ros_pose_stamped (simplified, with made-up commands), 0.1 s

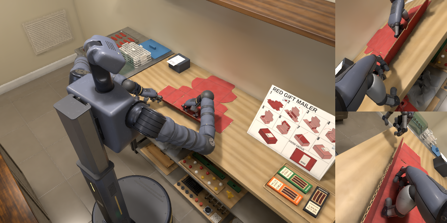R 517 -100 799, 1 1 -100, 6 100 1, 28, tips 17 18 106, 16 78 107, 6 44 75, -10 40 66, -21 39 59. L 425 110 832, 11 -8 -99, -83 55 -14, 29, tips 16 -16 107, 16 -77 108, 6 -43 75, -10 -40 67, -21 -39 60. Base. Camera -437 -774 1975, 53 48 -70, 63 -77 -5
right_pose: {position: {x: 0.5171, y: -0.1001, z: 0.7987}, orientation: {x: 0.029, y: 1.000, z: 0.003, w: 0.003}}
right_gripper: {position: 0.0280}
right_thumb: {thumb_x: 0.0170, thumb_y: 0.0177, thumb_z: 0.1063}
right_index: {index_x: 0.0160, index_y: 0.0776, index_z: 0.1072}
right_middle: {middle_x: 0.0065, middle_y: 0.0439, middle_z: 0.0746}
right_ring: {ring_x: -0.0095, ring_y: 0.0402, ring_z: 0.0656}
right_little: {little_x: -0.0215, little_y: 0.0391, little_z: 0.0593}
left_pose: {position: {x: 0.4247, y: 0.1102, z: 0.8324}, orientation: {x: -0.473, y: 0.878, z: -0.062, w: 0.031}}
left_gripper: {position: 0.0290}
left_thumb: {thumb_x: 0.0156, thumb_y: -0.0163, thumb_z: 0.1067}
left_index: {index_x: 0.0160, index_y: -0.0773, index_z: 0.1079}
left_middle: {middle_x: 0.0061, middle_y: -0.0434, middle_z: 0.0748}
left_ring: {ring_x: -0.0097, ring_y: -0.0401, ring_z: 0.0665}
left_little: {little_x: -0.0212, little_y: -0.0389, little_z: 0.0598}
base: {forward: 0.0000, left: 0.0000, turn_left: 0.000}

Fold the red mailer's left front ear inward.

right_pose: {position: {x: 0.5166, y: -0.1029, z: 0.7889}, orientation: {x: 0.030, y: 1.000, z: -0.002, w: -0.002}}
right_gripper: {position: 0.0276}
right_thumb: {thumb_x: 0.0186, thumb_y: 0.0173, thumb_z: 0.1064}
right_index: {index_x: 0.0161, index_y: 0.0747, index_z: 0.1091}
right_middle: {middle_x: 0.0065, middle_y: 0.0439, middle_z: 0.0747}
right_ring: {ring_x: -0.0095, ring_y: 0.0402, ring_z: 0.0657}
right_little: {little_x: -0.0213, little_y: 0.0392, little_z: 0.0594}
left_pose: {position: {x: 0.4606, y: 0.1102, z: 0.8349}, orientation: {x: -0.485, y: 0.872, z: -0.061, w: 0.032}}
left_gripper: {position: 0.0296}
left_thumb: {thumb_x: 0.0150, thumb_y: -0.0165, thumb_z: 0.1063}
left_index: {index_x: 0.0161, index_y: -0.0776, index_z: 0.1079}
left_middle: {middle_x: 0.0061, middle_y: -0.0434, middle_z: 0.0749}
left_little: {little_x: -0.0210, little_y: -0.0389, little_z: 0.0599}
